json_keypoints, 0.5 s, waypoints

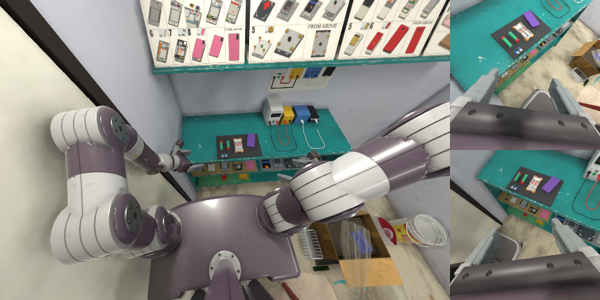R 238 -321 326, 58 36 -73, 55 -84 3, 94. L 366 93 281, 39 -56 -73, -82 -58 0, 94. Base. Camera 8 -10 932, 52 -7 -85, -13 -99 0
{"right": {"points": [168.1, -363.4, 414.0, 206.6, -273.1, 324.4, 269.2, -368.3, 328.0]}, "left": {"points": [319.1, 159.7, 368.8, 319.2, 59.9, 281.2, 412.5, 125.4, 280.8]}, "base": [0.0, 0.0, 0.000]}

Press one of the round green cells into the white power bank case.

{"right": {"points": [164.2, -359.6, 415.9, 203.0, -269.6, 326.2, 265.6, -364.7, 330.2]}, "left": {"points": [315.5, 163.8, 369.8, 315.8, 63.8, 282.3, 409.0, 129.3, 282.0]}, "base": [17.2, -17.7, -0.021]}
